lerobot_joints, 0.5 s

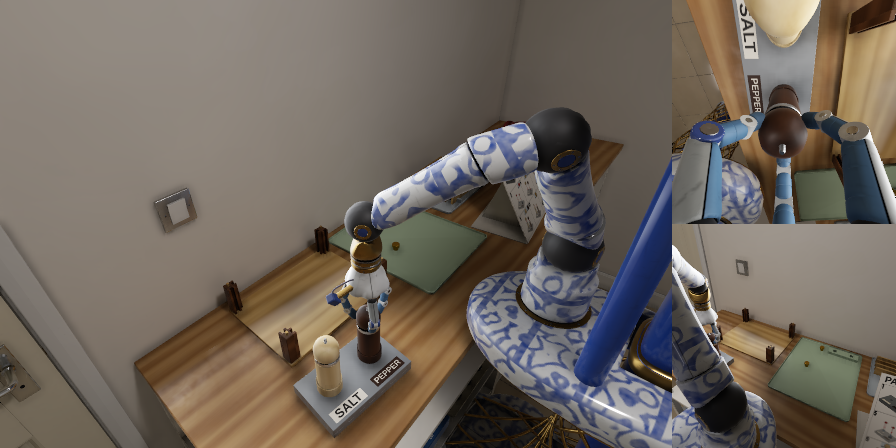R joints -83 28 -40 104 21 57 70, 334 347 165, -1 -1 -100, 81 -59 0, 46, tips 0 -32 146, 26 15 146, -27 15 146. Torso joints 574. Base. Camera -47 794 812, 59 -58 -56, -72 -69 -6
{"j1.pos": -83.0, "j2.pos": 27.8, "j3.pos": -40.0, "j4.pos": 103.9, "j5.pos": 20.9, "j6.pos": 56.7, "j7.pos": 70.5, "grip.pos": 32, "thumb_x.pos": 0.0, "thumb_y.pos": -31.7, "thumb_z.pos": 145.8, "index_x.pos": 26.4, "index_y.pos": 15.0, "index_z.pos": 146.2, "middle_x.pos": -26.5, "middle_y.pos": 14.7, "middle_z.pos": 146.2, "t1.pos": 573.6, "forward.pos": 0.0, "left.pos": 0.0, "turn_left.pos": 0.0}

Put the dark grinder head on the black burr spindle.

{"j1.pos": -82.8, "j2.pos": 28.1, "j3.pos": -39.8, "j4.pos": 104.2, "j5.pos": 21.2, "j6.pos": 56.0, "j7.pos": 70.2, "grip.pos": 22, "thumb_x.pos": 0.0, "thumb_y.pos": -28.7, "thumb_z.pos": 144.8, "index_x.pos": 22.4, "index_y.pos": 12.0, "index_z.pos": 145.2, "middle_x.pos": -22.5, "middle_y.pos": 12.7, "middle_z.pos": 145.2, "t1.pos": 573.7, "forward.pos": 0.1, "left.pos": 0.0, "turn_left.pos": 0.0}
